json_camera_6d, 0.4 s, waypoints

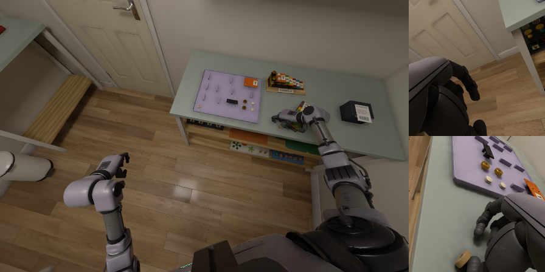R 466 -78 864, 0 36 93, -73 -63 25, 16, tips 15 25 108, 23 67 110, 5 43 74, -11 40 66, -27 37 59. L -359 142 629, 0 36 93, 15 92 -36, 15, tips 15 -25 109, 23 -67 109, 5 -43 74, -11 -40 66, -27 -38 59. Base. Head -17 69. Camera 784, 0 -36 -93
{"right": {"position": [0.466, -0.078, 0.864], "rotation": [-0.681, 0.683, -0.266, -0.733, -0.635, 0.246], "gripper": 0.016, "thumb": [0.015, 0.025, 0.108], "index": [0.023, 0.067, 0.110], "middle": [0.005, 0.043, 0.074], "ring": [-0.011, 0.040, 0.066], "little": [-0.027, 0.037, 0.059]}, "left": {"position": [-0.359, 0.142, 0.629], "rotation": [0.989, -0.136, 0.052, 0.146, 0.922, -0.359], "gripper": 0.015, "thumb": [0.015, -0.025, 0.109], "index": [0.023, -0.067, 0.109], "middle": [0.005, -0.043, 0.074], "ring": [-0.011, -0.040, 0.066], "little": [-0.027, -0.038, 0.059]}, "base": [0.000, 0.000, 0.000], "head": [-0.299, 1.201]}

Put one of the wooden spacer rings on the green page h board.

{"right": {"position": [0.454, -0.072, 0.854], "rotation": [-0.680, 0.683, -0.266, -0.733, -0.634, 0.246], "gripper": 0.016, "thumb": [0.015, 0.025, 0.108], "index": [0.023, 0.068, 0.110], "middle": [0.005, 0.043, 0.074], "ring": [-0.012, 0.040, 0.066], "little": [-0.027, 0.037, 0.059]}, "left": {"position": [-0.359, 0.142, 0.629], "rotation": [0.989, -0.136, 0.052, 0.146, 0.922, -0.359], "gripper": 0.015, "thumb": [0.015, -0.025, 0.109], "index": [0.023, -0.067, 0.109], "middle": [0.005, -0.043, 0.074], "ring": [-0.011, -0.040, 0.066], "little": [-0.027, -0.037, 0.059]}, "base": [0.000, 0.000, 0.000], "head": [-0.296, 1.201]}
